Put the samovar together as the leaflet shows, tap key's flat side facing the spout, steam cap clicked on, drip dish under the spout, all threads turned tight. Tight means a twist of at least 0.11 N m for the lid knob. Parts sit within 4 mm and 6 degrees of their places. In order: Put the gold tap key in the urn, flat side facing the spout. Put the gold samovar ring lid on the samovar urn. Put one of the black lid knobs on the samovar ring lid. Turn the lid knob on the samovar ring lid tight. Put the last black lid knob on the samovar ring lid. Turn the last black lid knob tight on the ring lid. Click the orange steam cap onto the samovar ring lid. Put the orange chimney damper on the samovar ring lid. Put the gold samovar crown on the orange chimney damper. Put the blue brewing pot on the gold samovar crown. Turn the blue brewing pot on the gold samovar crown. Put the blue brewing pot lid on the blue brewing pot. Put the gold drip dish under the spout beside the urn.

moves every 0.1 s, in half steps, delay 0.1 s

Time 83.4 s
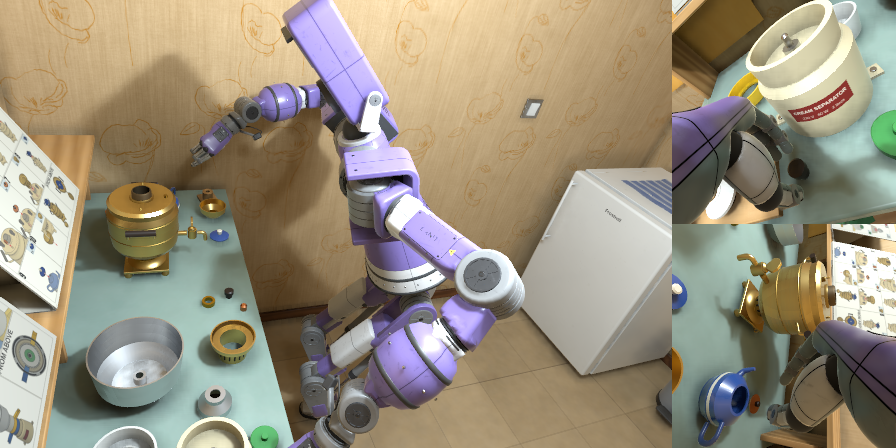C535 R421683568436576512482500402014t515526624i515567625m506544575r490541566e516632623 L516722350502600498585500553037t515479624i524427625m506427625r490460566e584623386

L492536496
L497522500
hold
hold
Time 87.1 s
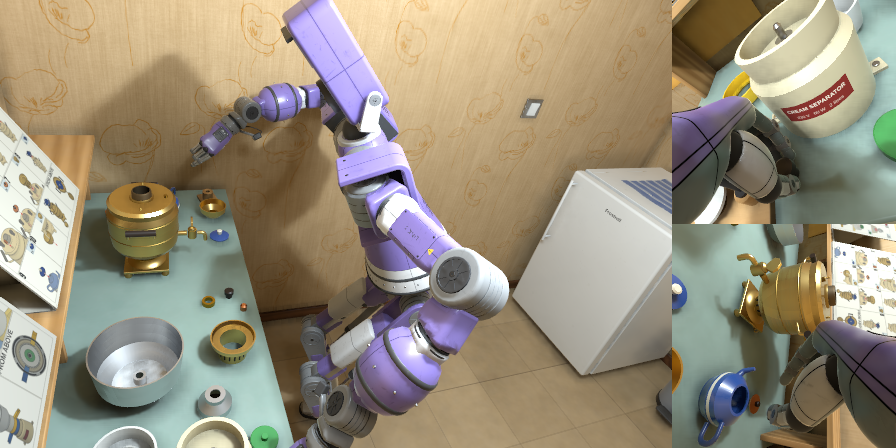C535 R421683568436576512482500402014t515526624i515567625m506544575r490541566e516632623 L516721350501600496584501554018t515469624i523437625m507435625r490457556e575611382

L556452538t501487496m499508498
L574460548t501485495i499506498m499508497
L581466550t501483495i499507498m499509497
L581470550t501484495
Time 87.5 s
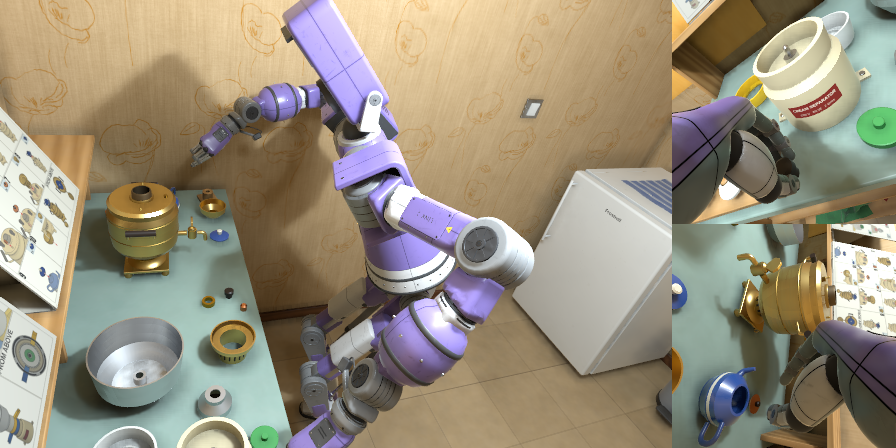C535 R421683568436576512482500402014t515526624i515567625m506544575r490541566e516632623 L528712358501600496584501554017t515468624i523437625m506435625r490457556e588602393

L579472547
L565478540
L546484529
L529492518502500499500t501487496i499506498m500508497
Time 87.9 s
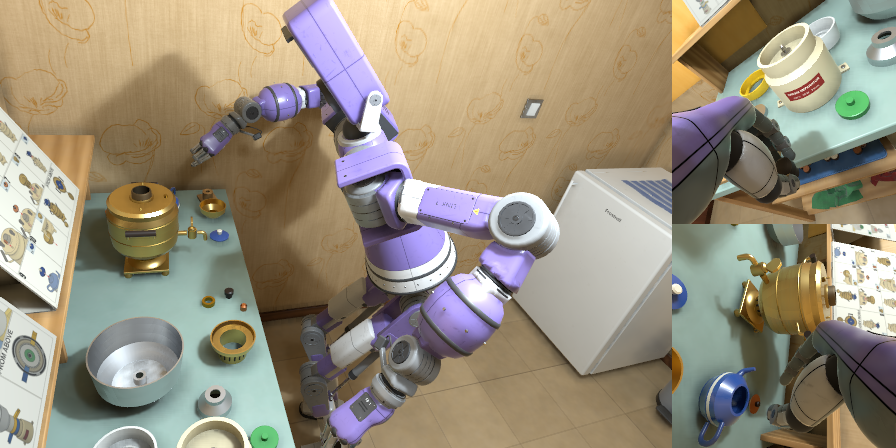C535 R421683568436576512482500402014t515526624i515567625m506544575r490541566e516632623 L543706367501600496584501554017t515468624i523437625m506435625r490457556e600599407

Lt500490497i500505499m500507498
L503500500502500499500
Lt500489497
Lm500507497
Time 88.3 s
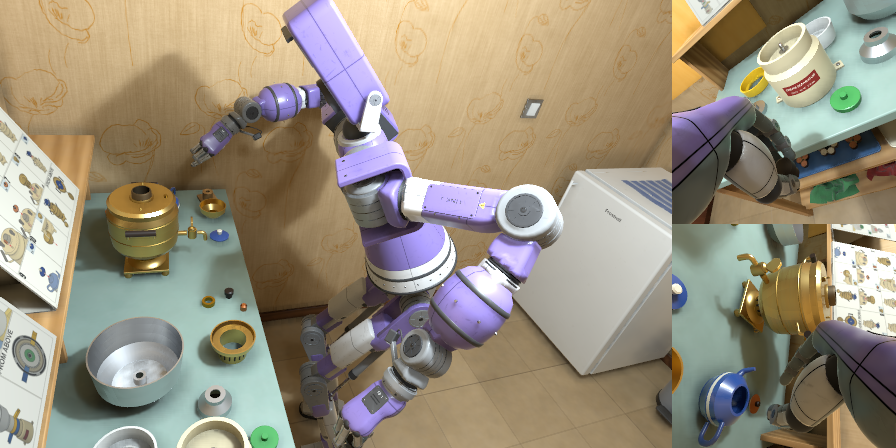C535 R421683568436576512482500402014t515526624i515567625m506544575r490541566e516632623 L545706369502600497584500554017t515468624i524438625m506435626r490457556e601598408

L488498504e487490490
L463494511500498500500e466478471
L435490521500496500500e440468451
L410488528500494500500e416464436
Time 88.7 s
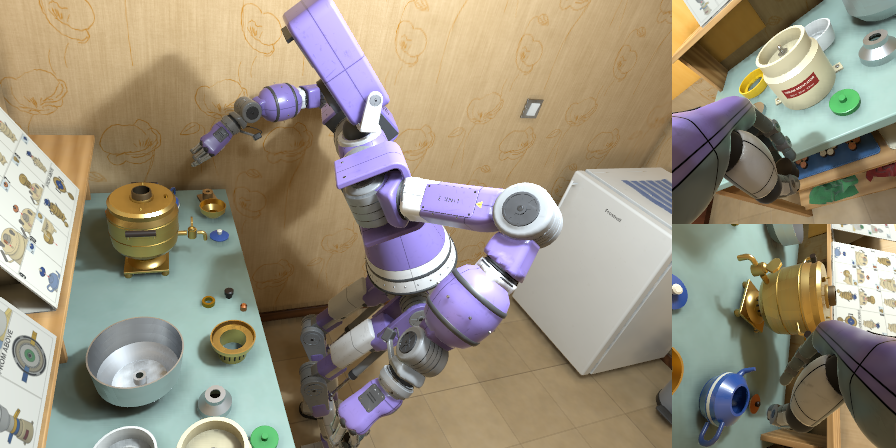C535 R421683568436576512482500402014t515526624i515567625m506544575r490541566e516632623 L541705370502600497584500555017t515469624i524438625m506435625r490457556e594594403

L393488536500492500500e398470430
L389488540501492502500t501487496i499505498e396480434
L389488540501492502500t501485495i498506498m500508497
L389488537498492501500t501483495m500509497
